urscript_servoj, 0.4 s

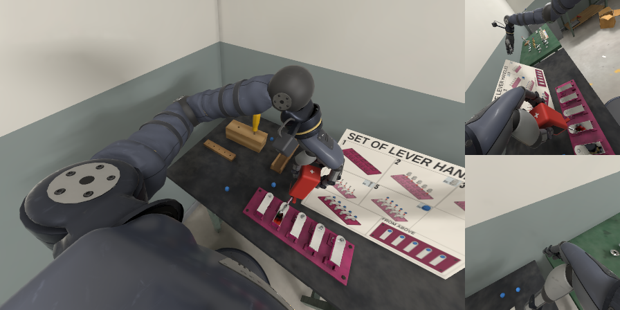R joints 52 62 -13 56 71 -71 36, 616 -614 1128, 38 57 -73, 70 -69 -17, 96, tips 15 -12 123, 21 106 124, 4 106 125, -13 107 122, -28 104 102. L joints 71 30 -56 126 83 -83 11, 372 0 1124, -1 0 -100, -20 98 0, 36, tips 15 -20 124, 24 -71 125, 6 -71 125, -10 -43 56, -22 -42 51. Torso joints 753. Base. Head 35 52. Camera 111 43 1457, 50 35 -79, 57 -82 0
servoj([0.9102, 1.0869, -0.2190, 0.9781, 1.2468, -1.2413, 0.6370]) # right
rq_move(0) # right
set_thumb([0.015, -0.012, 0.123]) # right
set_index([0.021, 0.106, 0.124]) # right
set_middle([0.004, 0.106, 0.125]) # right
set_ring([-0.013, 0.107, 0.122]) # right
set_little([-0.028, 0.104, 0.102]) # right
servoj([1.2401, 0.5245, -0.9743, 2.1950, 1.4509, -1.4476, 0.1978]) # left
rq_move(160) # left
set_thumb([0.015, -0.020, 0.124]) # left
set_index([0.024, -0.071, 0.125]) # left
set_middle([0.006, -0.071, 0.125]) # left
set_ring([-0.010, -0.043, 0.056]) # left
set_little([-0.022, -0.042, 0.051]) # left
set_torso([0.753])
set_base([0.000, 0.000, 0.0000])
set_head([0.6106, 0.9097])

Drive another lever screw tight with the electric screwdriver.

servoj([0.9164, 1.0838, -0.2220, 0.9724, 1.2438, -1.2421, 0.6347]) # right
servoj([1.2276, 0.5291, -0.9809, 2.1929, 1.4440, -1.4411, 0.1866]) # left
rq_move(200) # left
set_thumb([0.018, -0.052, 0.114]) # left
set_index([0.022, -0.055, 0.121]) # left
set_middle([0.006, -0.056, 0.120]) # left
set_ring([-0.010, -0.043, 0.055]) # left
set_little([-0.021, -0.042, 0.051]) # left
set_base([0.000, 0.000, 0.0001])
